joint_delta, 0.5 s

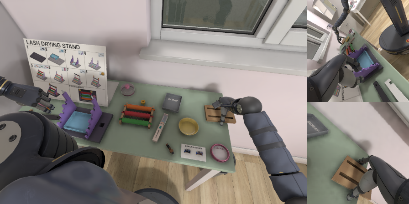R joints 43 11 -48 75 28 -64 16, 629 -18 17, 0 0 -100, 89 45 0, 96, tips 15 -13 123, 24 106 124, 6 106 125, -10 40 66, -21 40 59. L joints 94 128 -107 86 131 -83 -125, 161 614 123, 25 3 -97, -33 94 -6, 18, tips 15 -31 125, 24 -63 126, 7 -63 125, -10 -40 66, -21 -39 59. Torso joints 706. Base. Head 33 51. Camera 114 41 611, 52 34 -78, 54 -84 0

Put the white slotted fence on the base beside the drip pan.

R500500500500500500500480t500512503i500490502m500489500r500501499l500500500 L500500500500500500500501t500500500i500501500m500500500r500500500l500500500 B500500500 E499500
